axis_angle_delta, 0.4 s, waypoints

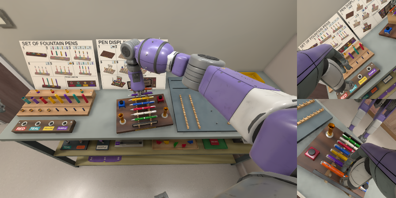R 541 -148 129, 40 -10 -91, -89 17 -42, 10, tips 16 30 125, 24 57 125, 6 55 124, -10 42 59. L 472 366 267, 0 0 -100, -86 50 0, 28, tips 15 -25 124, 24 -68 125, 6 -68 125, -10 -40 66. Base. Head -21 50. Camera 100 -28 590, 60 -23 -77, -36 -93 0

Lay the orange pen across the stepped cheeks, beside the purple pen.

right position: -1.0 0.1 1.7; rotation: -0.03 0.02 -1.00 1.0; gripper: 1.3; thumb: 0.0 0.0 0.0; index: 0.0 0.2 0.0; middle: 0.0 0.4 0.1; ring: 0.0 -0.1 0.1
left position: 0.0 0.0 0.0; thumb: 0.0 0.0 0.0; index: 0.0 0.0 -0.1; middle: 0.0 0.0 0.0; ring: 0.0 0.0 0.0
head: 0.1 -0.1
